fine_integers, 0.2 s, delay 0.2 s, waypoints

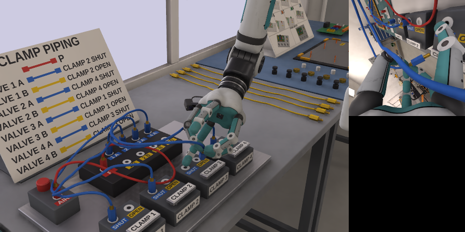R 393 281 132, -15 84 -52, -89 -34 -30, 1, tips 0 -8 133, 89 -29 145, 5 8 132, -6 7 133, -89 -28 145. Base. Camera -2 843 558, 57 -69 -45, -77 -64 -1
39289,28056,13163,-19365,11126,8003,127,0,-761,13260,8890,-2942,14463,495,760,13220,-602,699,13268,-8859,-2844,14508,0,0,0

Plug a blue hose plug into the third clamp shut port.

42052,28067,12524,-19519,11328,7641,0,0,-161,12760,8840,-2842,14563,195,259,12820,-152,199,12768,-8878,-2907,14520,-11,9,0
